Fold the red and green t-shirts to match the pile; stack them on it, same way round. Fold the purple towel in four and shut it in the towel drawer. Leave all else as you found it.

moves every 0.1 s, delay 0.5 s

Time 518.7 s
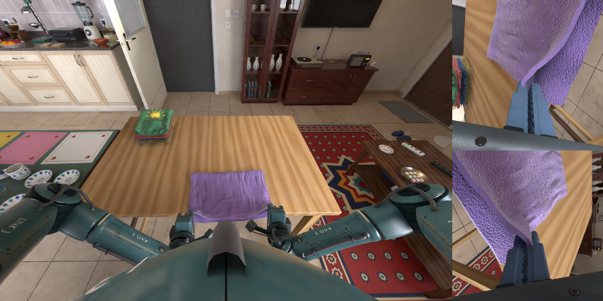C545 R544654323508553584499415553003e600581286 L469653317498553585502585448003e410584289 E500545

R501502497502500500500 L500503499501500500500e499507494
R501503495503500500500 L500504497502500500500e498510491
R501504495503500499500 L500504496503500501500e498511490
R501503496502500499500 L500503497
L499502499501500500500
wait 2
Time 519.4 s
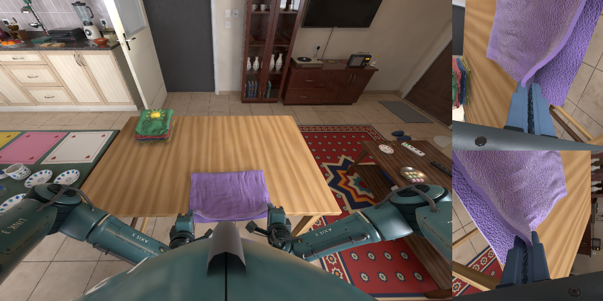C545 R544654323508552585499415552003e600581285 L469654317498552585502585448003e409585288 E500545

hold
hold
R500496501500500501537 L500496500501500500537
R499493501 L500492501
R500491501 L500490501
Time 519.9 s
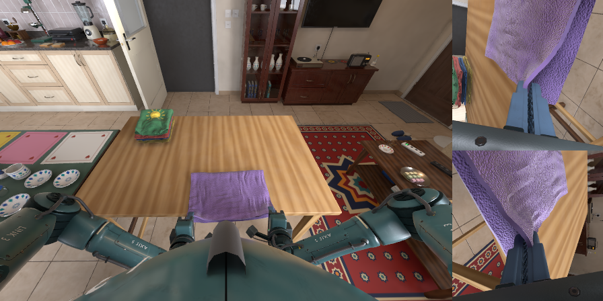C545 R544655321509550586498413550003e599583285 L469655316497550586501586450003e409588285 E500545

R500492501 L500492501
R501494499 L500494499
R501497497 L500496497
R502498494 L499498494
R503499491 L498499491
R503499490 L497499489
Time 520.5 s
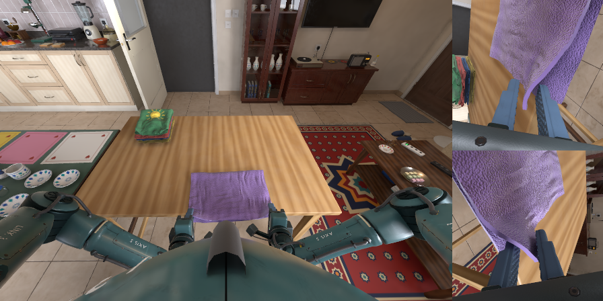C545 R544652322508550586499413550030e601581285 L469652316497550587501587450031e408586286 E500545

R503498490 L497498489e494504492
R503497491e508502491 L496497491499500500500e491503490
R503496492499500500500e510502489 L496496492e491502491
R504495492498500500500 L497495492498500500500
R504495493 L497495492
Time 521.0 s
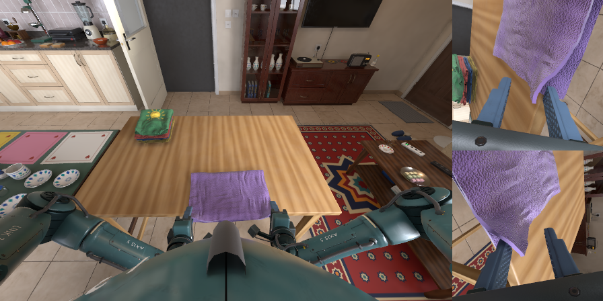C545 R545650319508550586499413550040e602581284 L469650314497550587501587451040e407587285 E500545

R504495493499500500500 L497495493499500500500
R504496493498500500500 L497496493499500500500
R502497495 L498498495
hold
L500500500
